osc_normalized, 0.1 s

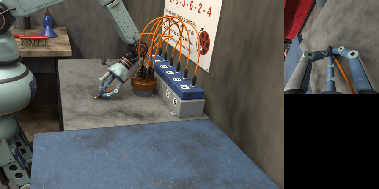R 393 -110 26, -65 -25 -72, 67 25 -69, 9, tips 0 -10 143, 12 4 145, -14 4 145. Base. Camera 192 -1217 552, 30 86 -42, 95 -29 8

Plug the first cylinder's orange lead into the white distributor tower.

[0.000, 0.000, 0.025, 0.000, 0.000, 0.000, 1.00, 0.000, 0.000, 0.000, 0.000, 0.000, 0.000, 0.003, 0.009, -0.001, 0.000, 0.000, 0.000]
